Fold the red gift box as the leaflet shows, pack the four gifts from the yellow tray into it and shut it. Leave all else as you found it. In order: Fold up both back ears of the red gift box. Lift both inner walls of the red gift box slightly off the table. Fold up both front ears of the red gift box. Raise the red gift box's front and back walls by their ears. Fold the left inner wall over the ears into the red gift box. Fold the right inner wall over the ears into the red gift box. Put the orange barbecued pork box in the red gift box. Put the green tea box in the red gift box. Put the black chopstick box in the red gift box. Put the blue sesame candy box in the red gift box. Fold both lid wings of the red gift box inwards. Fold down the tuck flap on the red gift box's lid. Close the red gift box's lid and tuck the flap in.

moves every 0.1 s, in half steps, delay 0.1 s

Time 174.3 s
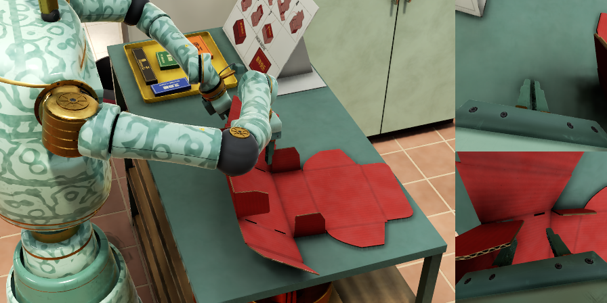C539 R510791599496600499594504533060e499724529 L502802656544589511529497404006e432738704

L498512501
L500514500
L498510501
hold
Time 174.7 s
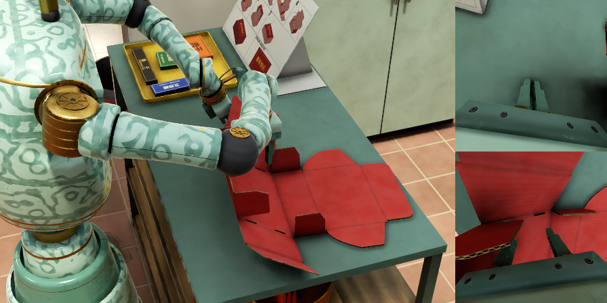C539 R510791599496600499594504533060e499724529 L502804656543589514531500405006e433740702

hold
L499500498
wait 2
R506484465502510496500 L499462520498504501500
R512470427503518493500 L501424538499510503504
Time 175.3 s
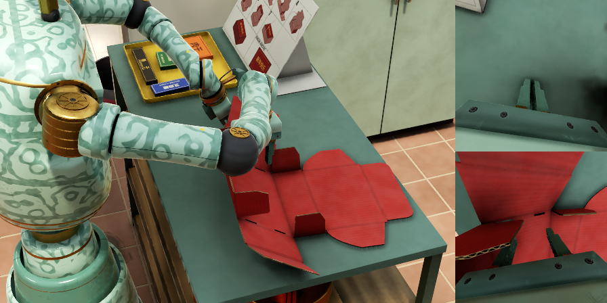C539 R510791599496600499594504533060e499724529 L502805656543589514531500405006e433740702

R515474403503516493500 L512406535502526511504
R514490399501512497500 L524408522504544521496
R514502402498510501500 L537410516506556527500
R513508412498508501500 L541414511506562527495
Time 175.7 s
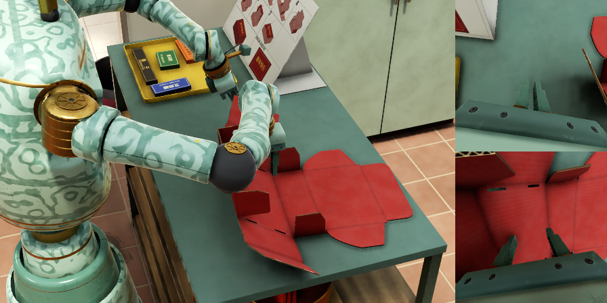C539 R513787581501600501597499523060e497720511 L504788663538592508513503401005e432729708

R506520443 L541430504506566523500
R496534479500502500500 L539450498507568517500
R487546494 L542476491511572512500
R479552497 L543492486512576507500
